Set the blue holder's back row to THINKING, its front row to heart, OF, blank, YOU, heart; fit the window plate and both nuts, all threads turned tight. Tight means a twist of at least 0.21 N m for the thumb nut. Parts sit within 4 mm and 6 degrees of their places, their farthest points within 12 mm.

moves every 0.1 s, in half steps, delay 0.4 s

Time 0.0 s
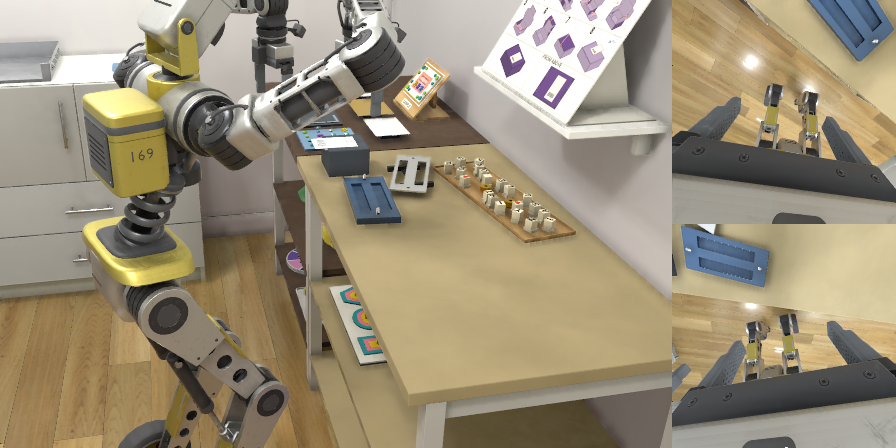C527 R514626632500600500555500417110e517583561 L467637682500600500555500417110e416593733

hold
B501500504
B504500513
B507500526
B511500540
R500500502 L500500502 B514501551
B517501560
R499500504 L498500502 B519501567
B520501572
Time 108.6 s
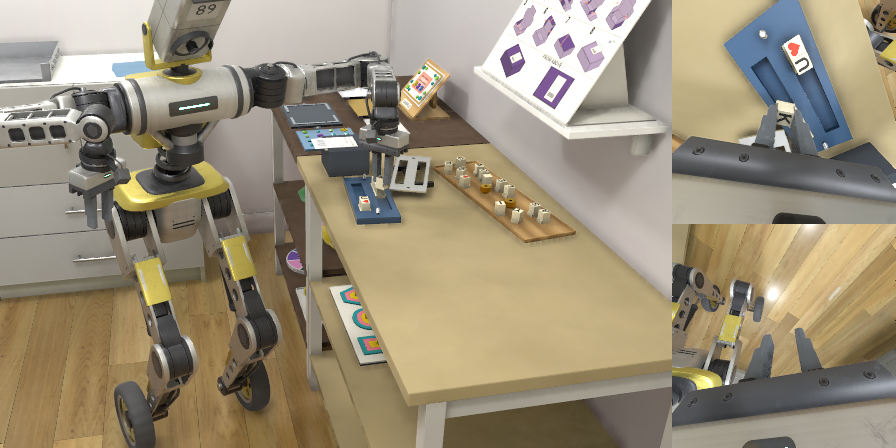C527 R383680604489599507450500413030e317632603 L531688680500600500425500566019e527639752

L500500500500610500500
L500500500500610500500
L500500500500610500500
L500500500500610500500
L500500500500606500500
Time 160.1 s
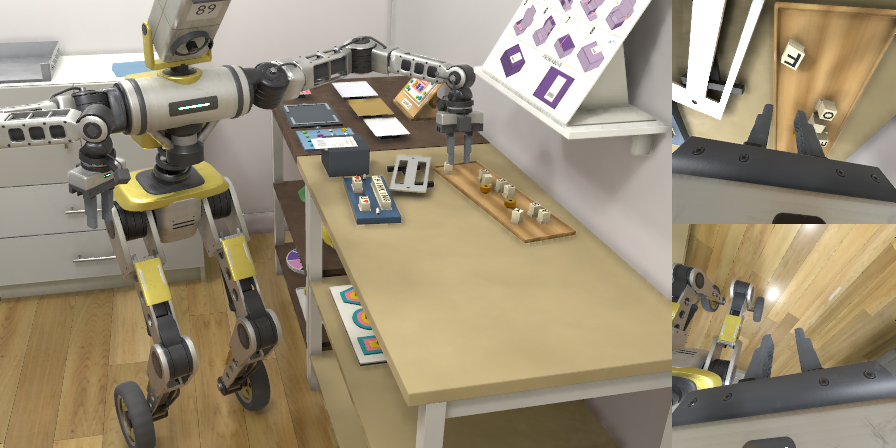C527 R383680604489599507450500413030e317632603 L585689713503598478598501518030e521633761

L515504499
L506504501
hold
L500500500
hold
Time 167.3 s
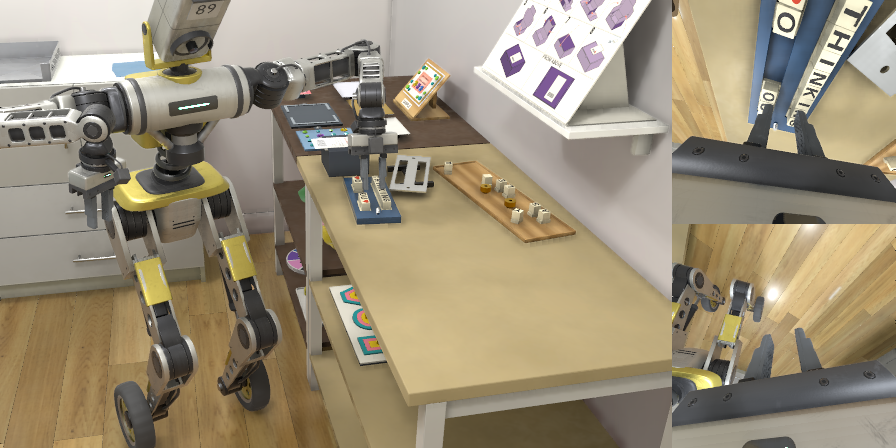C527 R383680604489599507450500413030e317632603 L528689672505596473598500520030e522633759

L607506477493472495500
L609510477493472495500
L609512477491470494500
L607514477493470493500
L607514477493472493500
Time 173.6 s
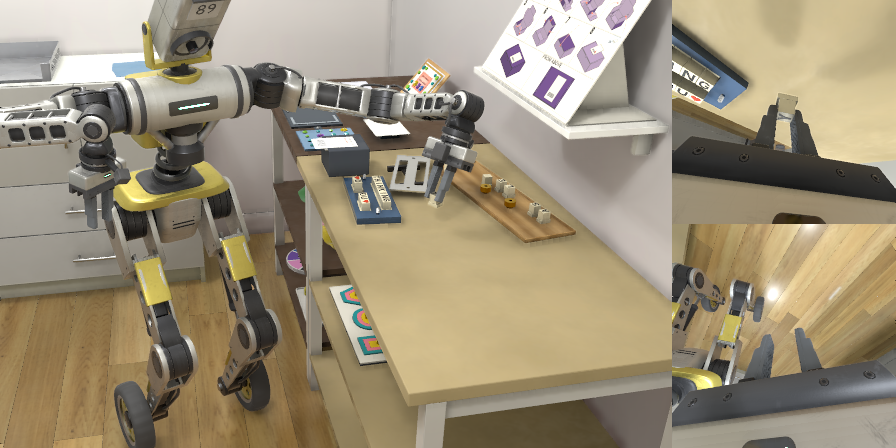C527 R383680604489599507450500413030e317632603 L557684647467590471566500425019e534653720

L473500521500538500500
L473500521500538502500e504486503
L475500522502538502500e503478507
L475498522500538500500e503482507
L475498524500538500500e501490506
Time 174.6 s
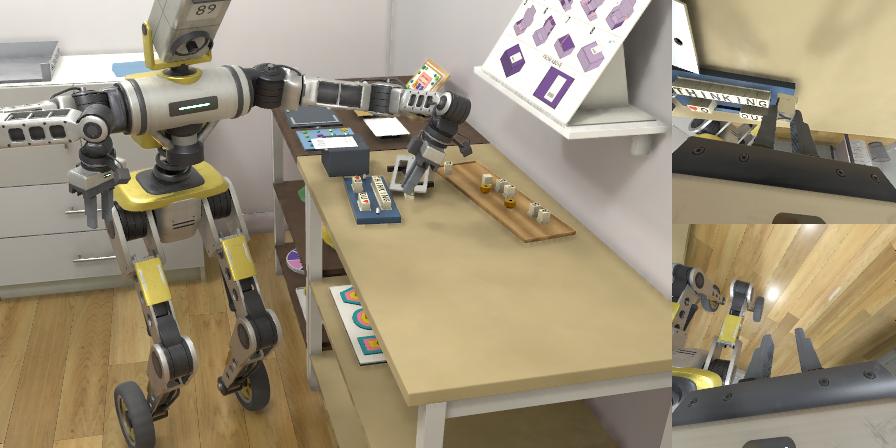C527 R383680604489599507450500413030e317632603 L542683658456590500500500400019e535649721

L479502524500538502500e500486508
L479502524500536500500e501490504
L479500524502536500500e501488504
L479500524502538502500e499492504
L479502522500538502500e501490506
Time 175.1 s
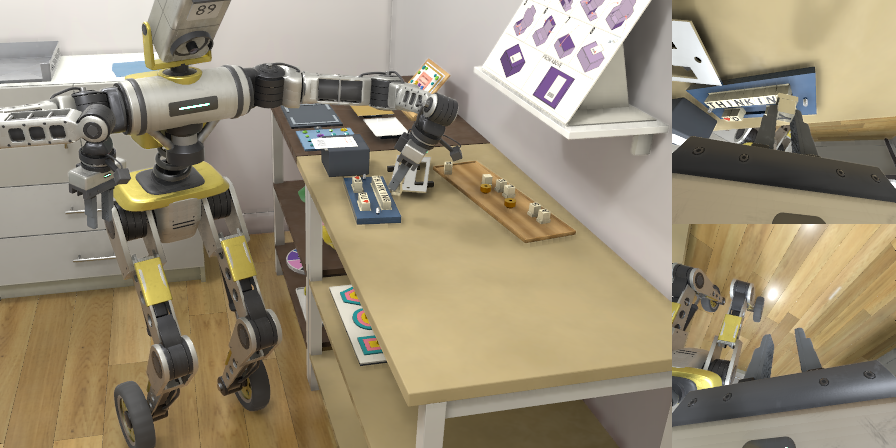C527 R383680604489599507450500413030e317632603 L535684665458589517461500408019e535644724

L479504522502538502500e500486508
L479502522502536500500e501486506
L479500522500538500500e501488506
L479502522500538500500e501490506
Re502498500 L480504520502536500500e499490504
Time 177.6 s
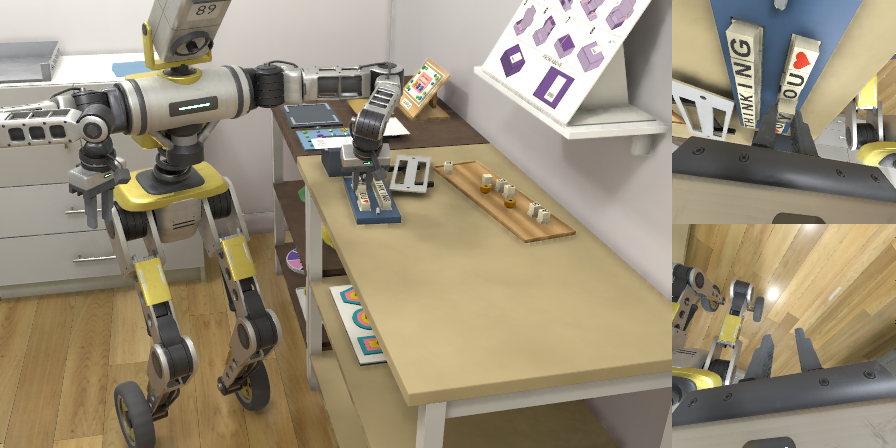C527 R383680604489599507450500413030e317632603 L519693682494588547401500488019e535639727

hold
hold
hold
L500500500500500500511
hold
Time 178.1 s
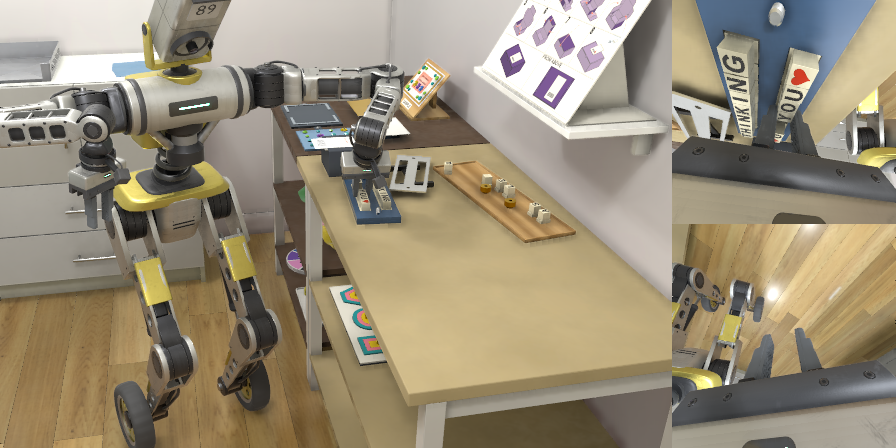C527 R383680604489599507450500413030e317632603 L519696681494588547401500488019e535640726

hold
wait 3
L500484502498498500500
L503468507498496500500
L510468520496488499500
L520476535494478499500
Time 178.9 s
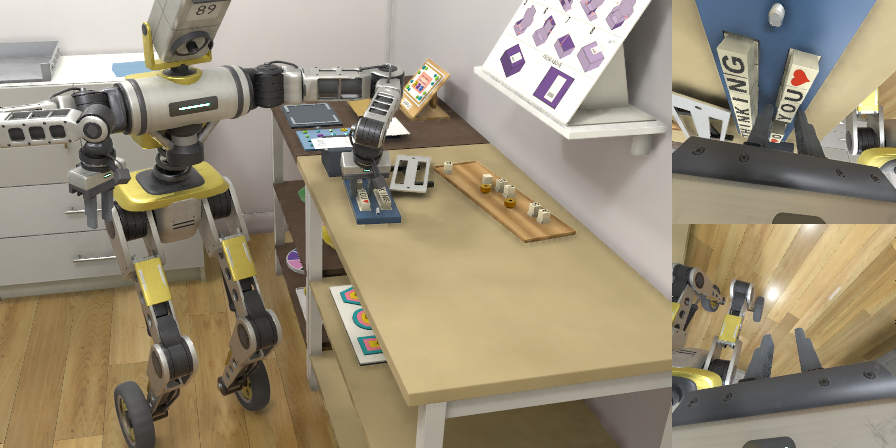C527 R383680604489599507450500413030e317632603 L519696681494588547401500488030e535640726

L530482543490472498500
L536486546488468498500
L542488545489466496500
L545488542491466496500
L547490538491468494500
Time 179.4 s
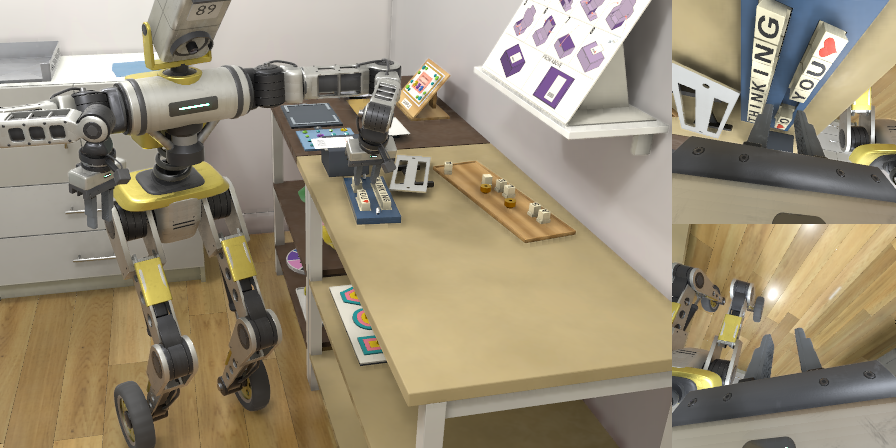C527 R383680604489599507450500413030e317632603 L522690686490590542403500476030e534639733

L550492535491468494500
L550494535491466494500
L552494535491466492500
L553496533492466490500
L553498531492468490500
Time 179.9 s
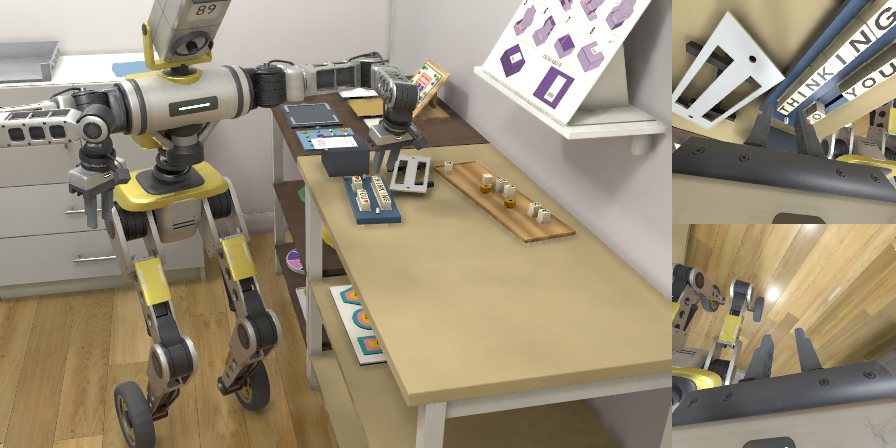C527 R383680604489599507450500413030e317632603 L534687698482594528415500447030e527639751

L554500533494468491500
L554500533494466491500
Re498500500 L554502533494466491500e489510516
L554506533494466489500
L554508535494466489500
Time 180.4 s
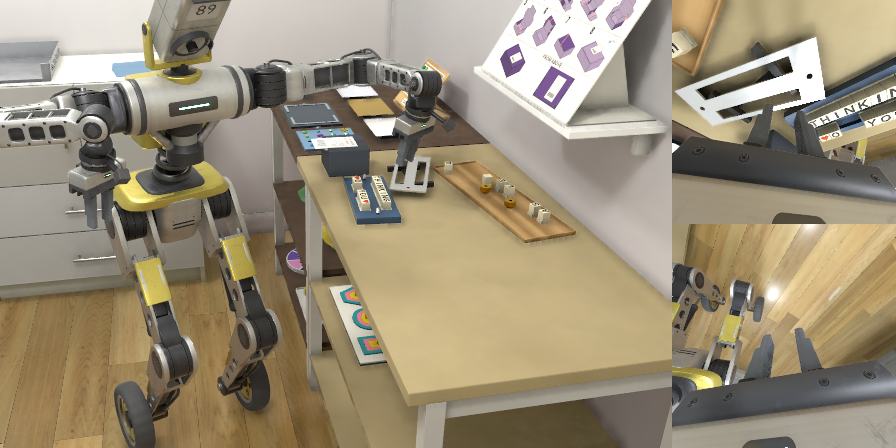C527 R383680604489599507450500413030e317632603 L548685707483597514436500423030e521640760

L554508537496468489500
L554510537496468489500
L552512537496468487500
L546512536498470489500
L537510530500476492500
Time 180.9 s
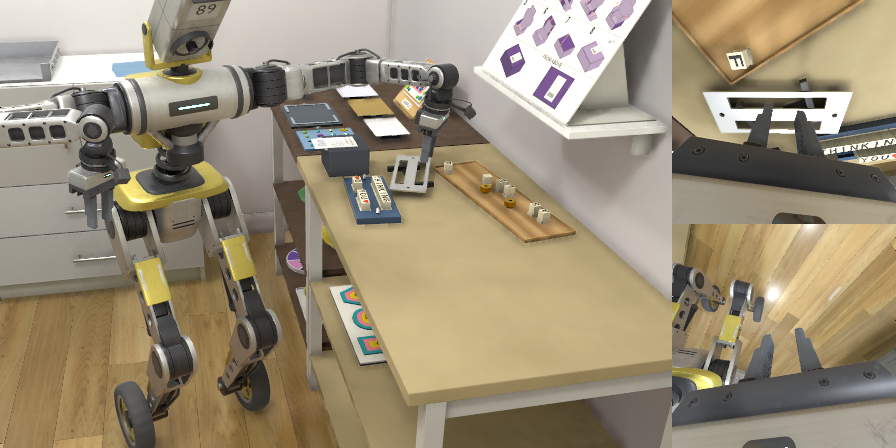C527 R383680604489599507450500413030e317632603 L563687717489599504464500407030e518641765

L528510522500482492500
L521510516499486494500
L514510511501490496500
L507508505
hold
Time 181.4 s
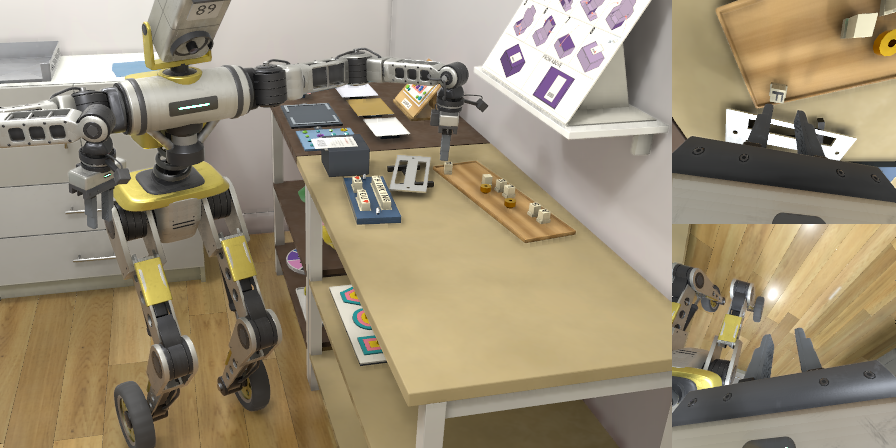C527 R383680604489599507450500413030e317632603 L576690727498600500491500400030e517641766

hold
L500500500
hold
L500502500
L500516500
L500528500500502500500
L500530500
L500524500
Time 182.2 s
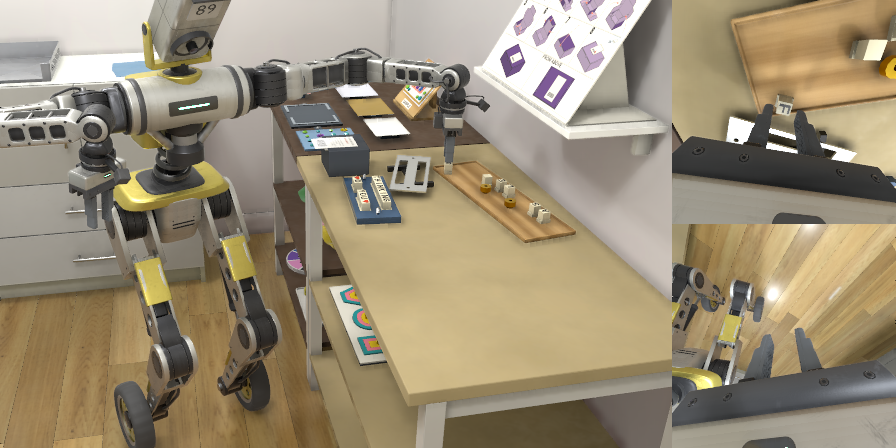C527 R383680604489599507450500413030e317632603 L578691728500600500496500400030e517641766

L500514500
hold
hold
hold
L500500500500502500480
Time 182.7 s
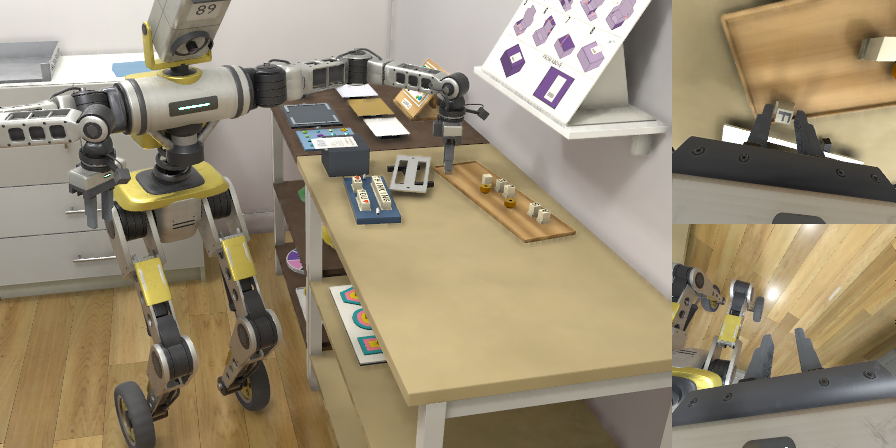C527 R383680604489599507450500413030e317632603 L578697728500600500495500400030e517641766

hold
hold
hold
hold
hold
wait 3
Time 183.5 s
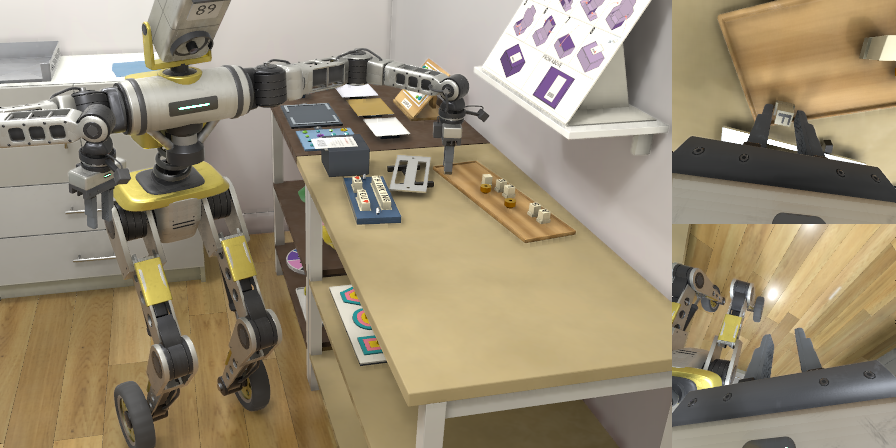C527 R383680604489599507450500413030e317632603 L578698728500600500494500400030e517641766

hold
L500482500e500506498
L500464500500498500500e500506500
L491452494500492500500e498504502
L482450488500484500500
L471462480500476500500
L460478474500468500500
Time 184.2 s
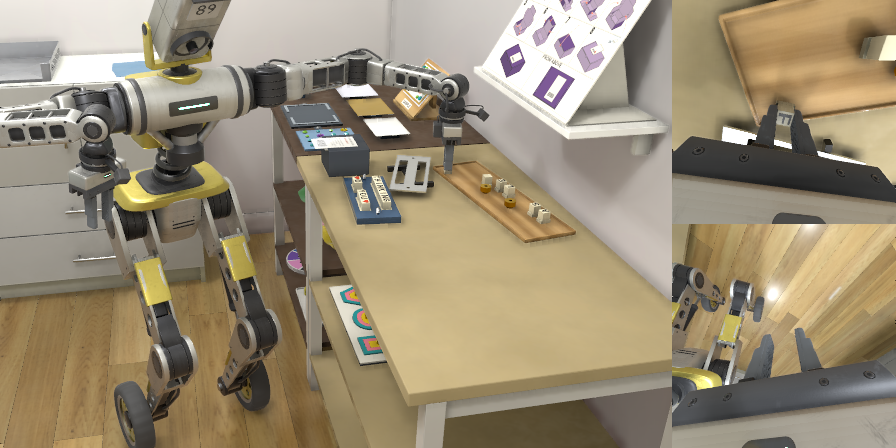C527 R383680604489599507450500413030e317632603 L578697728500600500494500400019e517641766

L457488471500464500500
L457492471500464502500
L456494473500464502500
L455494471500464500500
L455494471498462500500
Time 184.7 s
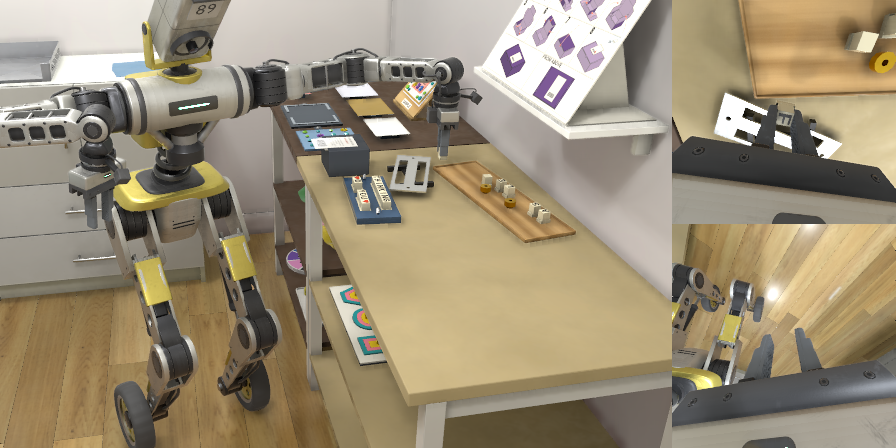C527 R383680604489599507450500413030e317632603 L572686724501600500512500401019e515642768

L457494471498462500500
L458496473500464502500e500508498
L457496471500464502500
L457498471500464500500
L457498471500464500500
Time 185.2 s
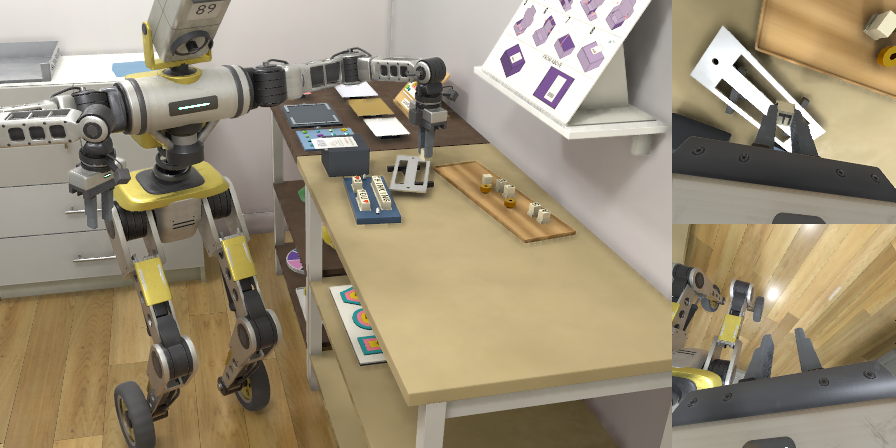C527 R383680604489599507450500413030e317632603 L560684716501600500545500411019e513642770

L457498471500462500500
L457500471500462500500
L457500471500464502500
L457500471500464502500
L457502471500464500500
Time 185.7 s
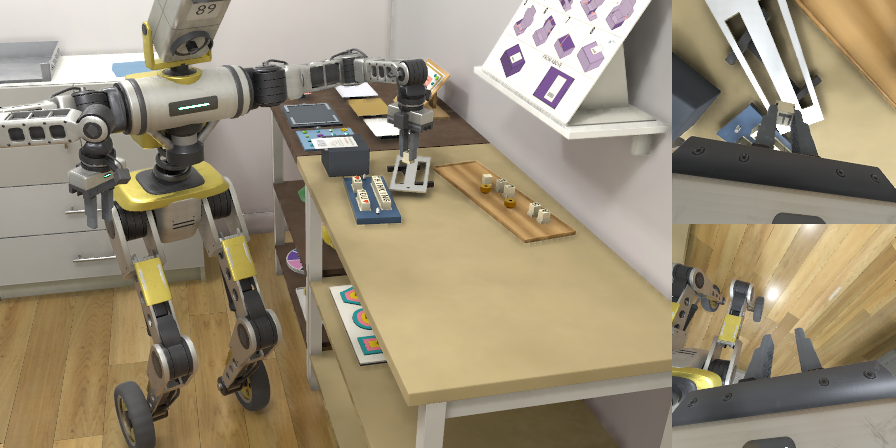C527 R383680604489599507450500413030e317632603 L548683708500600500572500431019e513643770

L455504473500464500500
L455504473498464500500
L457504471498462500500
L457506471500462500500
L459508471500464502500
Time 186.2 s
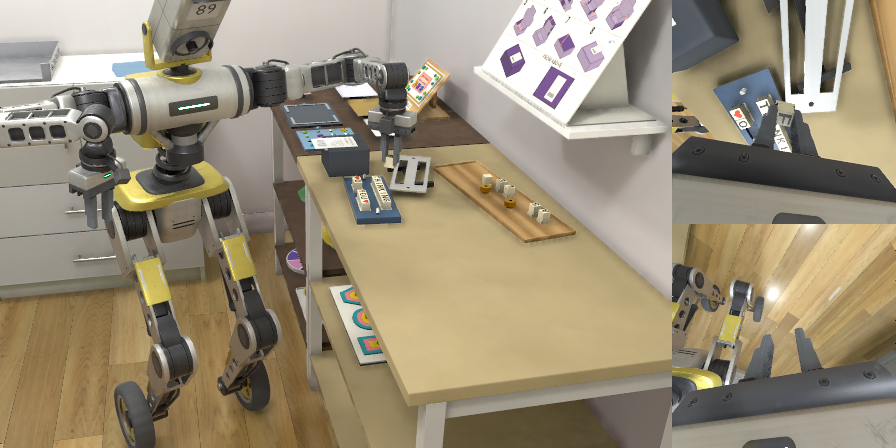C527 R383680604489599507450500413030e317632603 L536683700500600500592500460019e515642768

L462510474500468502500
L467510479500474500500
L476510485500480500500
L484510489500486500500
L489508494500490500500
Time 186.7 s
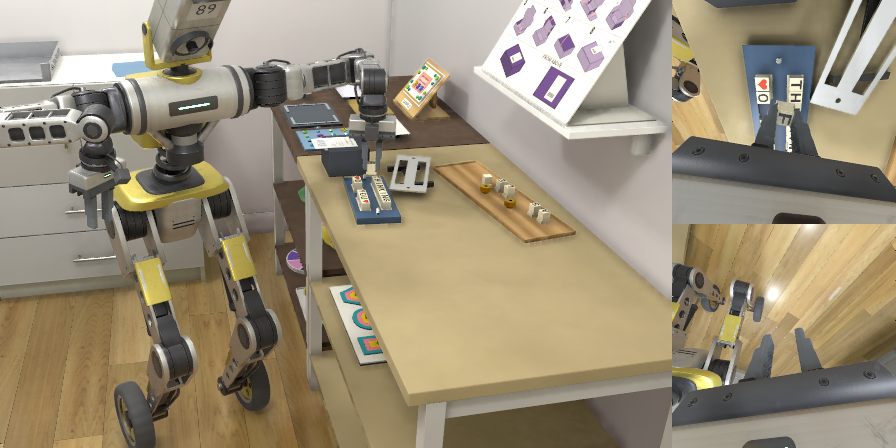C527 R383680604489599507450500413030e317632603 L524685692500600500600500493019e519640764

L493506496500494500500
hold
hold
hold
L502516500
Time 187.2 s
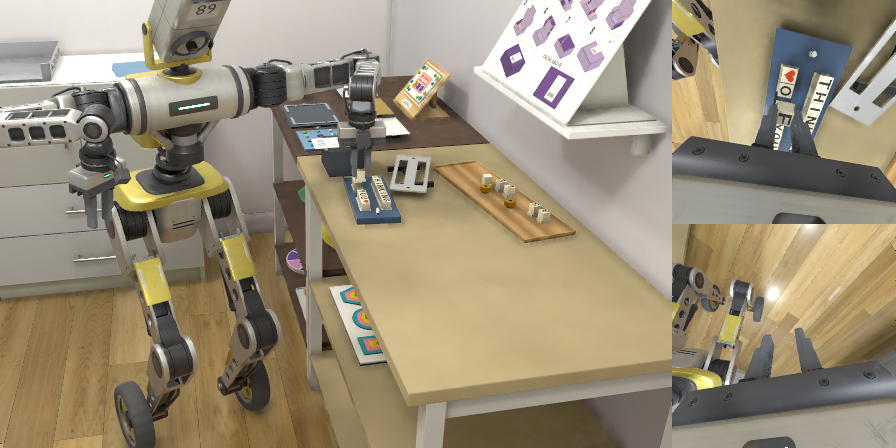C527 R383680604489599507450500413030e317632603 L518688688500600500599500511019e522640760

L502530500
L500532500
L500526502
L499522504
L500516502
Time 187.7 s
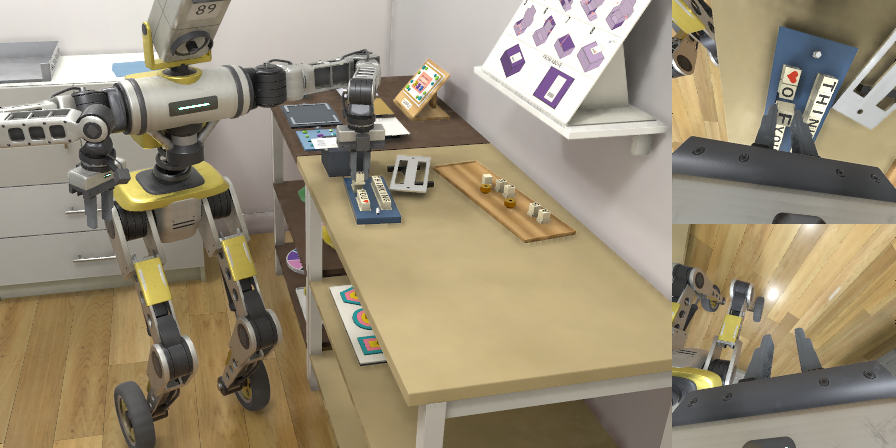C527 R383680604489599507450500413030e317632603 L518690688500600500599500512019e522640760

L500512502
L500508502
L500504500
hold
hold
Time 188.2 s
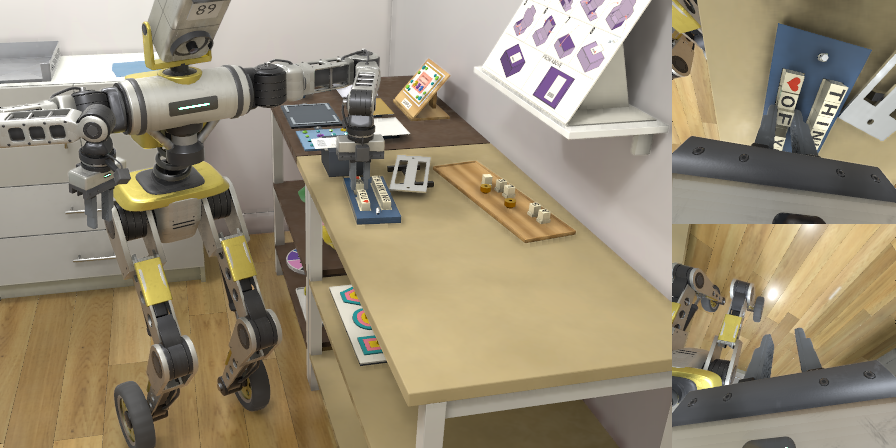C527 R383680604489599507450500413030e317632603 L518696689500600500599500512019e521640761

L500500500500500500510
L500500500500500500507
hold
hold
hold
hold
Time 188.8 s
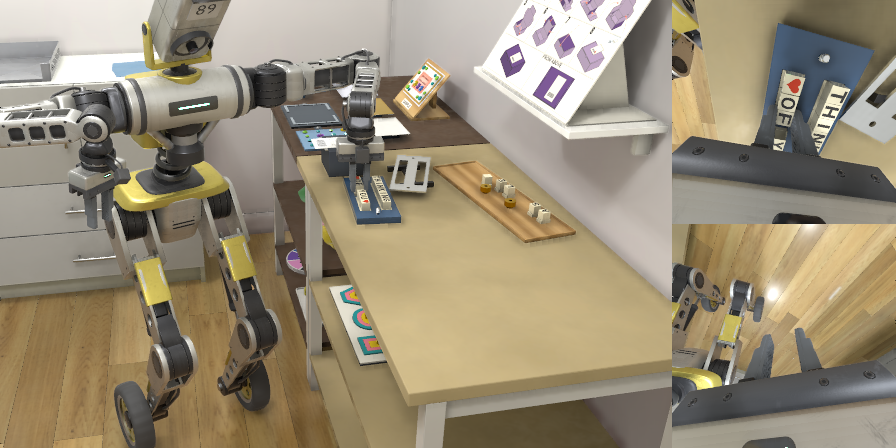C527 R383680604489599507450500413030e317632603 L518697689500600500599500512029e521640761

L502482500
L506466501500496500500e495506503
L522466504500486500500e493506505
L541474508500476500500e492504509
L556482513498470500500e490502510
L564486515498466498500e492502511
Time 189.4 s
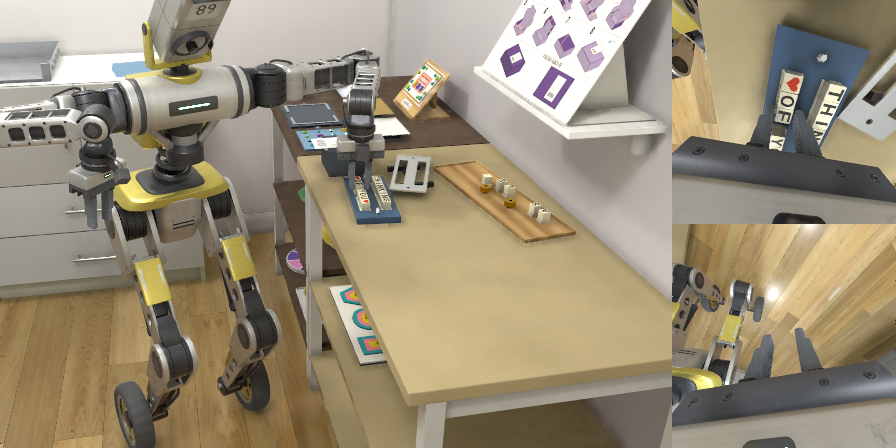C527 R383680604489599507450500413030e317632603 L518695689500600500599500512026e521640761

L565490513497464493500e495500507
L565492513496464491500e493502507
L564492515496466491500e492506509
L565492513494466491500e494504509
L563494513492466488500
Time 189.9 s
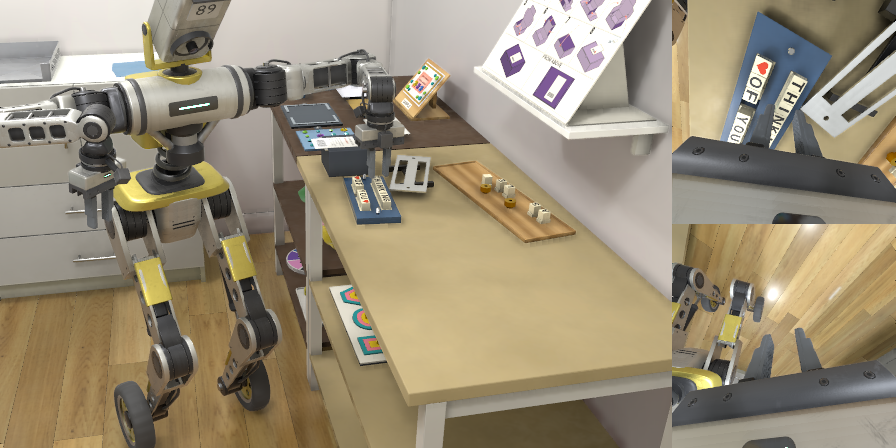C527 R383680604489599507450500413030e317632603 L531689692501600499593499537026e519641763

L561494512490468488500
L560494514490468488500
L561496512489468485500
L559498512487468485500
L558498514486468487500
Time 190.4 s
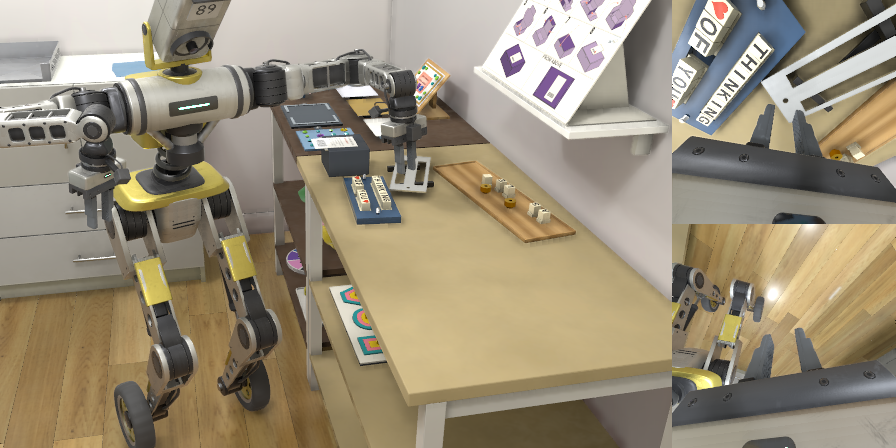C527 R383680604489599507450500413030e317632603 L549687696511599495576495565026e518642765

L558498514486468489500
L559498512486470489500
L561500512484470489500
L561500512484470489500
L560500514483468493500e503506495
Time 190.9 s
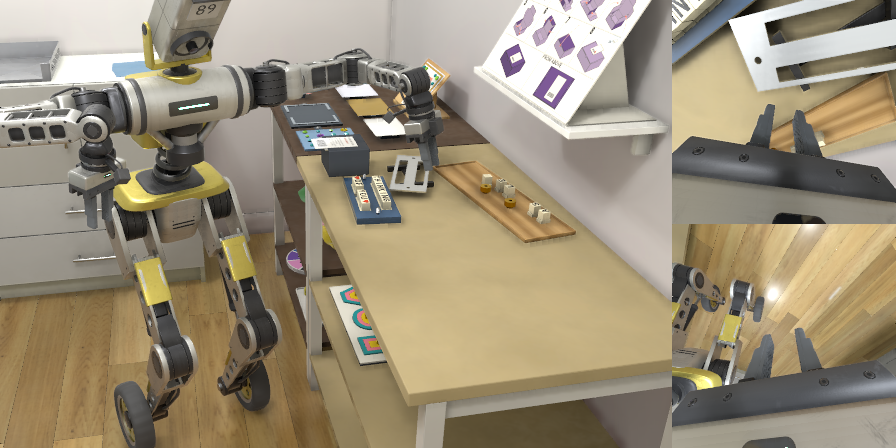C527 R383680604489599507450500413030e317632603 L565686699525596489552496586026e516642767

L563502513483468494500e505508493
L565502513483468494500
L563504513482470496500
L556506513484472499500
L547506509488476500500
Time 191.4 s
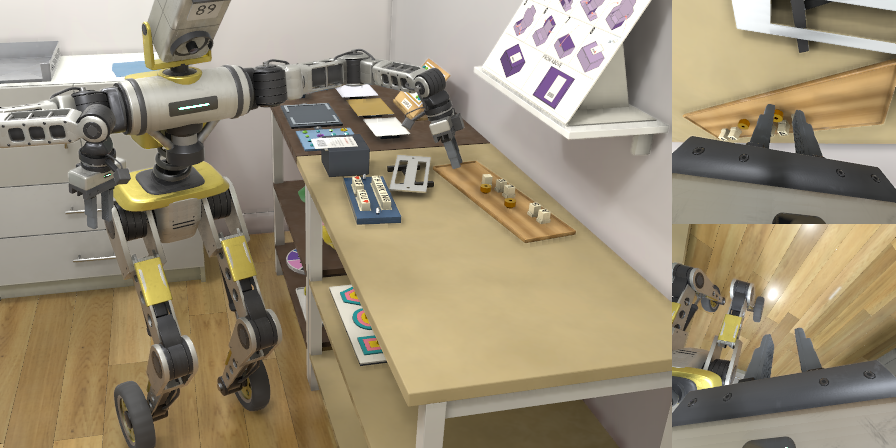C527 R383680604489599507450500413030e317632603 L582686703537591484524507597026e516642767

L535506507492482500500
L527508506494488501500
L517508506496492501500
L510506502498496502500
hold
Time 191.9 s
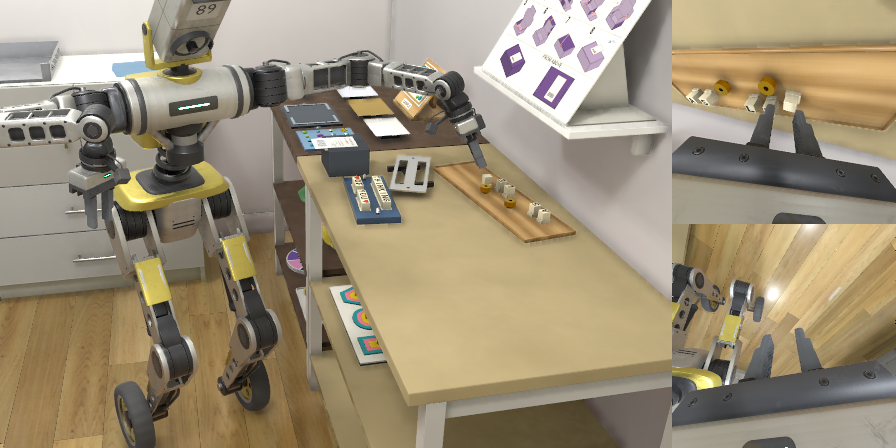C527 R383680604489599507450500413030e317632603 L597687706543588482499520598026e519642764

hold
hold
L500510502504498509500
L500518502507498518500
L502524500509498524500
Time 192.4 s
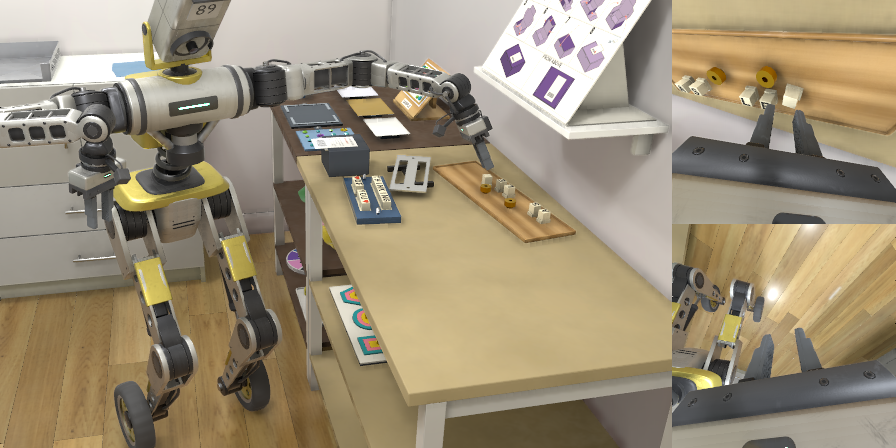C527 R383680604489599507450500413030e317632603 L601689707543588482494523597026e520641762

L500524500513500529500
L500522500514500531500
L500518500514500531500
L500512500513500529500
L500508500511500525500
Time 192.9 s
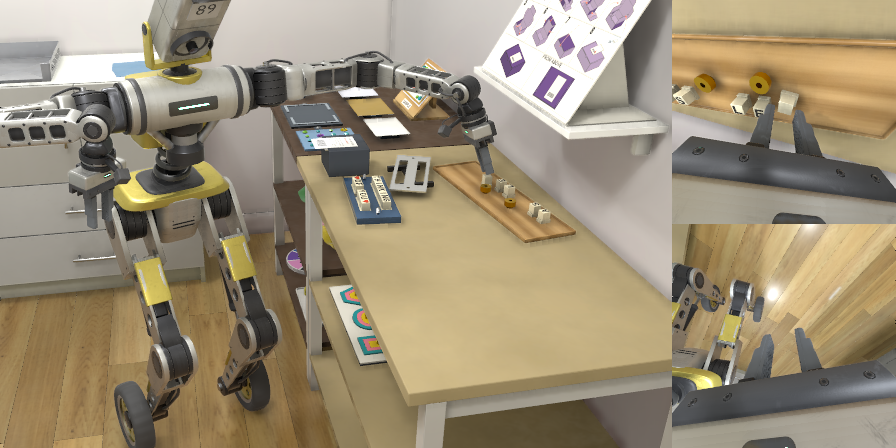C527 R383680604489599507450500413030e317632603 L601693707527596489489515598026e526640754

L500510500509500518500
L500512500506500511500
L500508500
hold
hold
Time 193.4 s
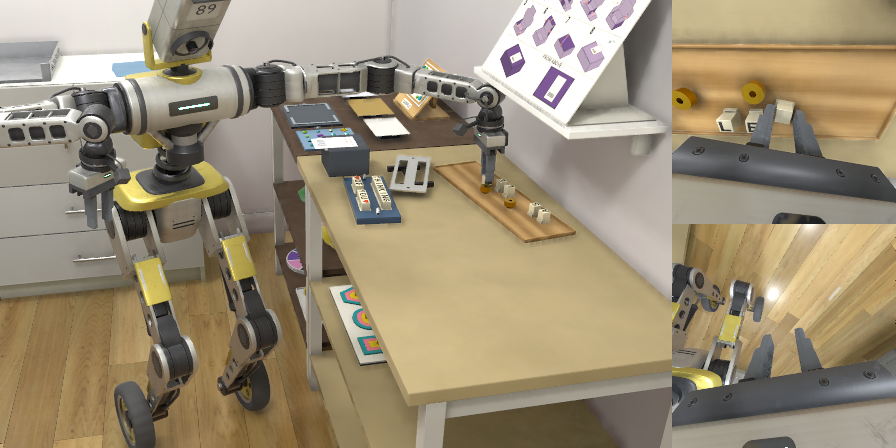C527 R383680604489599507450500413030e317632603 L601697707504600498488502599026e532639739

L500500500500500500484
hold
hold
hold
hold
hold
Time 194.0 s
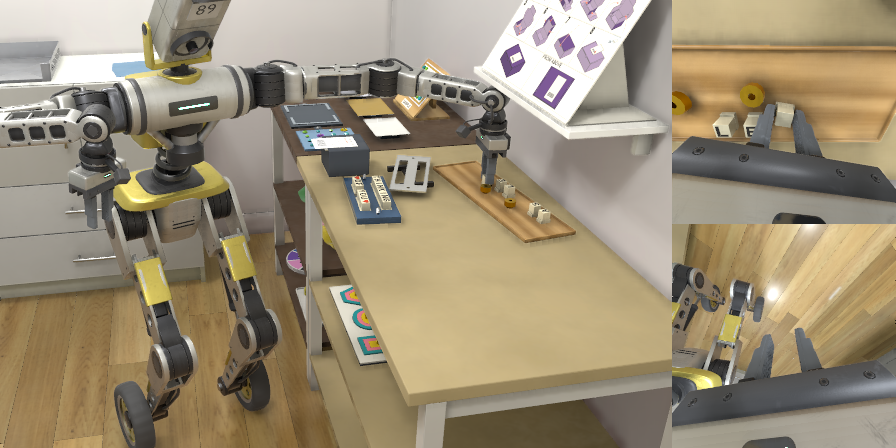C527 R383680604489599507450500413030e317632603 L600698707500600500488500599019e533639734

L500494502499500496500
L502488502496500491500
L502486500491500484500
L500490500490500478500
L500488500487500471500
L500482500484500466500
L500476500484500466500
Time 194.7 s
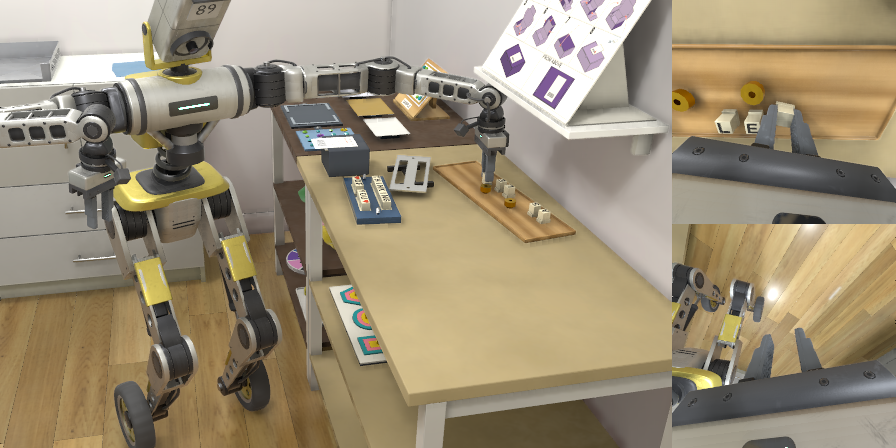C527 R383680604489599507450500413030e317632603 L601696707505600498488502599019e533639737

L496472497486502467500
L481474492491508474500
L465478491500516482500e467514540
L450484486509526487500
L438490483514532493500
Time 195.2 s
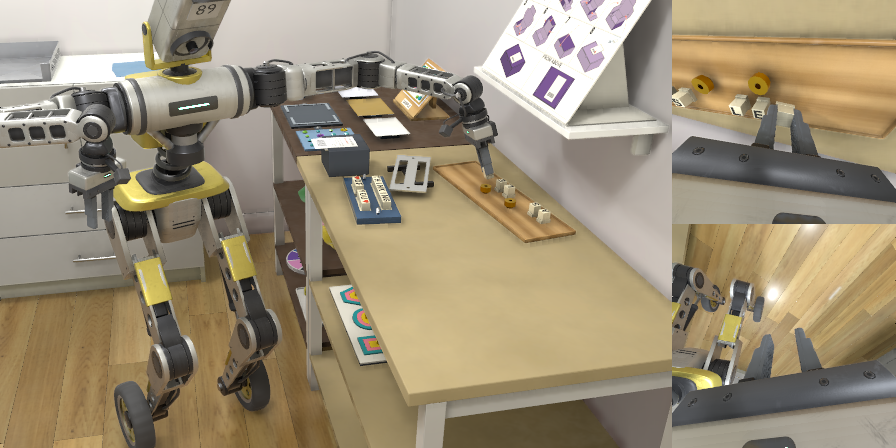C527 R383680604489599507450500413030e317632603 L601692707533593486491518598019e525640755

L432494482517534495500
L432494482519534498500
L433492480518532502500
L435494481517532506500
L436494481519532508500
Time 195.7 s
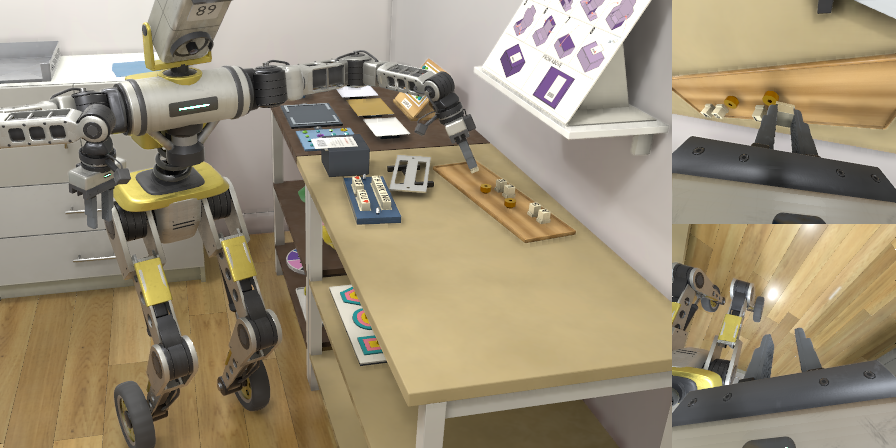C527 R383680604489599507450500413030e317632603 L588687704543588482514513598019e517643766

L438494483518532510500e506502491
L440494484518532512500e508504491
L440496482516530513500
L440498484516530513500
L442498484515532515500
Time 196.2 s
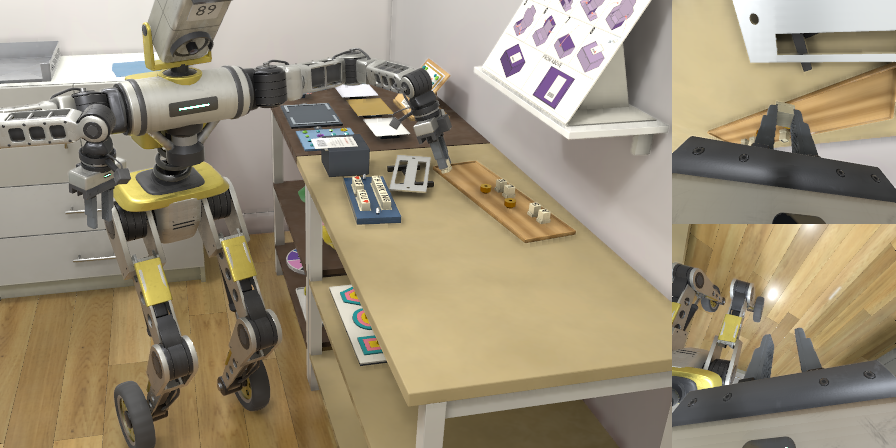C527 R383680604489599507450500413030e317632603 L570685699536592485544498590019e514642769

L442498484515532515500
L440498482513532515500
L440500482511532515500
L440500484511532515500
L438502483509534514500
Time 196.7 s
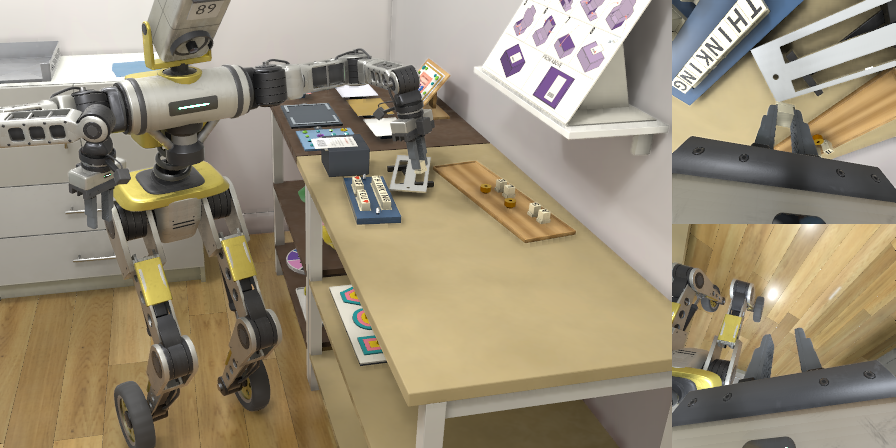C527 R383680604489599507450500413030e317631603 L554684694520598491569492572019e517642766

L436504481507534514500
L436504481506536511500
L436506483505536507500
L442508484501532504500
L450510486499526504500
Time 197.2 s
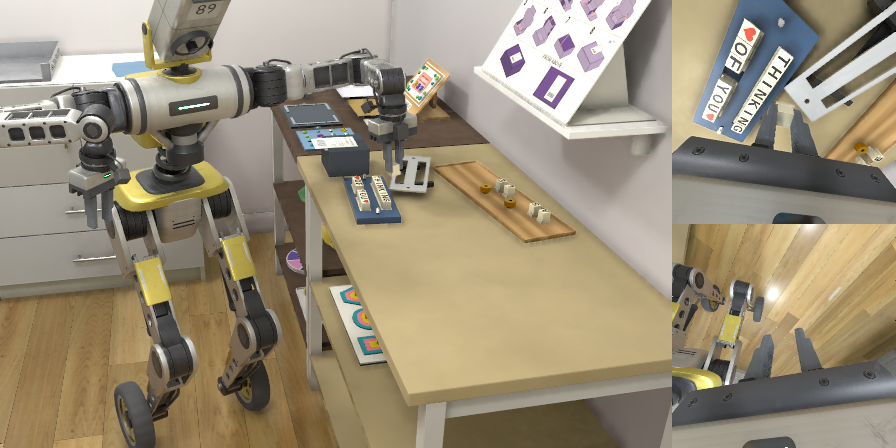C527 R383680604489599507450500413030e317631603 L535684689504600498590497544019e522640760

L461510490500520502500
L473510493500516500500
L483510494500510500500
L491508496500504500500
L496504499500502500500
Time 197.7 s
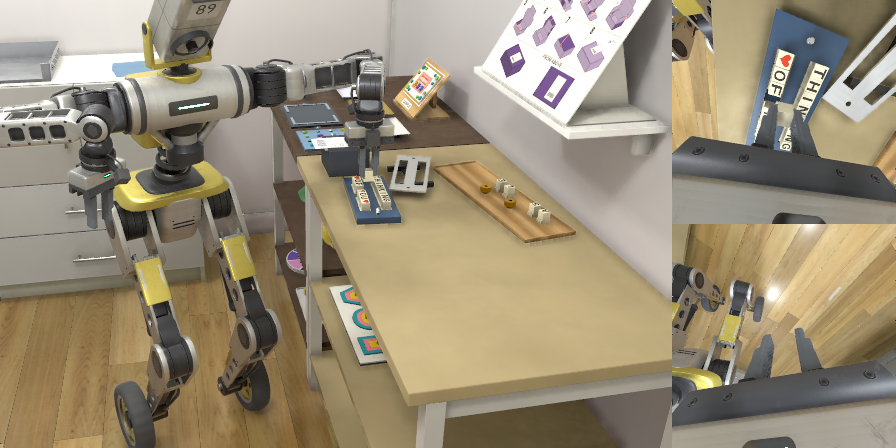C527 R383680604489599507450500413030e317631603 L522686685500600500598500519019e524639757

hold
hold
L500516500
L500530500
L500532500
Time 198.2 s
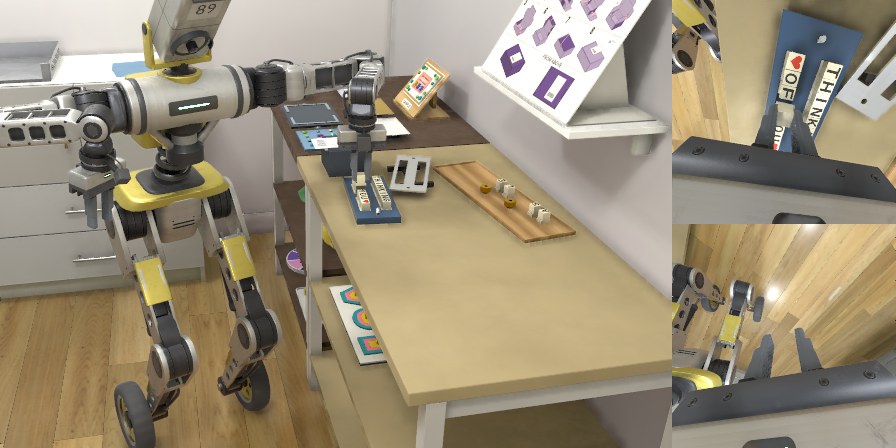C527 R383680604489599507450500413030e317631603 L518688684500600500599500512019e524639756

L500526500
L500522500
L500516500
L500512500
L500508500
